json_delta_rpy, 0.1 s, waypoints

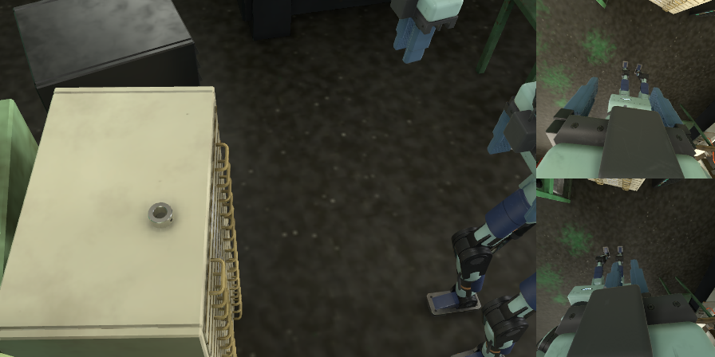R 374 -134 289, 4 -4 -100, 16 -99 4, 20. L 335 140 314, 0 0 -100, 0 -100 0, 94. Camera 724 465 880, -12 -56 -82, -98 21 0

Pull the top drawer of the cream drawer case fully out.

{"right": {"position": {"x": 66.7, "y": -12.9, "z": -52.9}, "rotation": {"roll": -5.6, "pitch": -3.6, "yaw": 18.3}}, "left": {"position": {"x": 0.5, "y": -0.5, "z": 1.1}, "rotation": {"roll": -0.1, "pitch": 0.0, "yaw": 0.0}}}
